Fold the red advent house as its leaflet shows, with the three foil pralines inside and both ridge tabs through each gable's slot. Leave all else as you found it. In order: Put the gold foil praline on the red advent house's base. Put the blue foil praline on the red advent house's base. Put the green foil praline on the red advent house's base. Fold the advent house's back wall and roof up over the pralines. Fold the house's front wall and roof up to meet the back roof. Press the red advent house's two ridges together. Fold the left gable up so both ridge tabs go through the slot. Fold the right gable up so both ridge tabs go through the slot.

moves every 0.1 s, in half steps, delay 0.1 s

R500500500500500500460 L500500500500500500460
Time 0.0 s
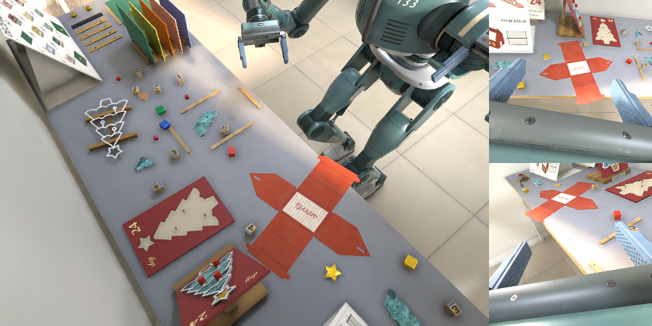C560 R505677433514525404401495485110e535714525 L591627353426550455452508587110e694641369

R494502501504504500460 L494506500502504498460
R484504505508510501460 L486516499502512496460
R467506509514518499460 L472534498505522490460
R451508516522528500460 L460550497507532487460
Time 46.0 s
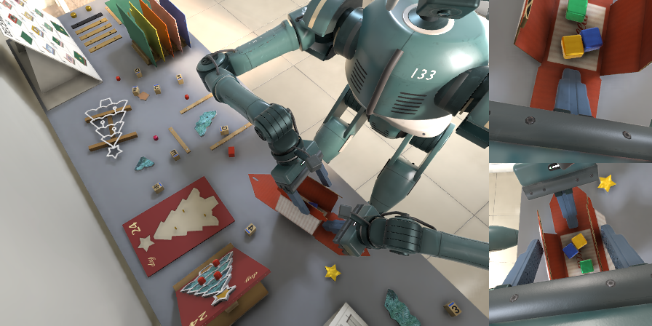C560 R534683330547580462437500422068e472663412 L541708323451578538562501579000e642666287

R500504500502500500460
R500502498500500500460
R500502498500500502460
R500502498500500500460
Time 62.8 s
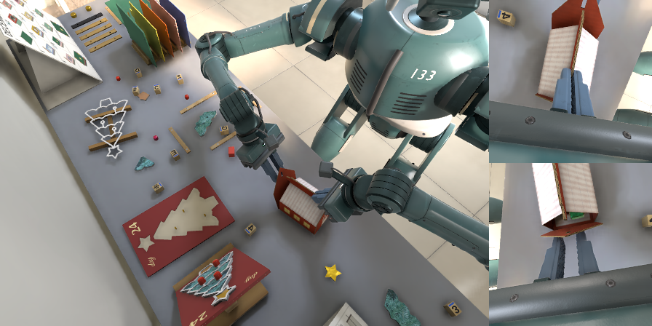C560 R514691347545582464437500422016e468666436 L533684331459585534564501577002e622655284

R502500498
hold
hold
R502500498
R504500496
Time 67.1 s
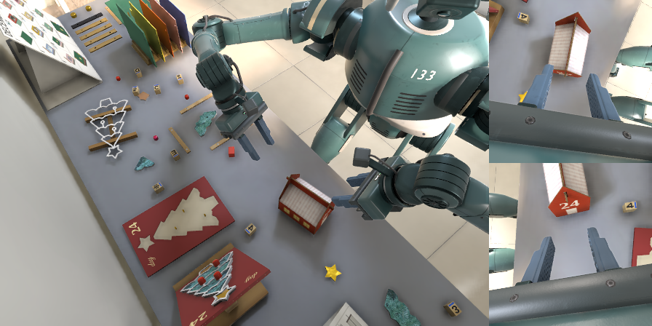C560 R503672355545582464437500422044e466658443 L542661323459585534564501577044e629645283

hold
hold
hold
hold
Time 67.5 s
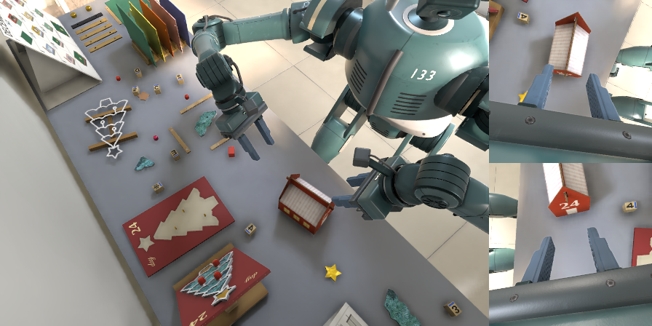C560 R503672355545582464437500422044e466658443 L542661323459585534564501577044e629645283

done
